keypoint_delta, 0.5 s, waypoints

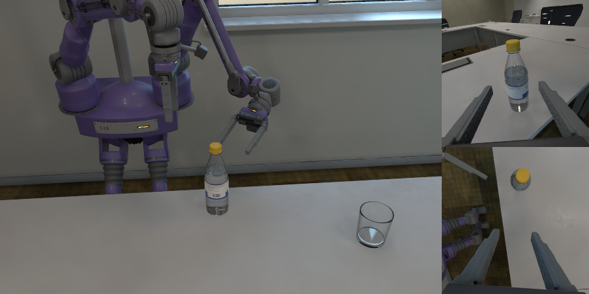R -130 461 897, 0 100 0, -12 0 -99, 55. L 27 606 960, -49 30 -82, -86 0 51, 80. Camera 768, -1 54 84, 100 2 0

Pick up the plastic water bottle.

R500500500 L460563434
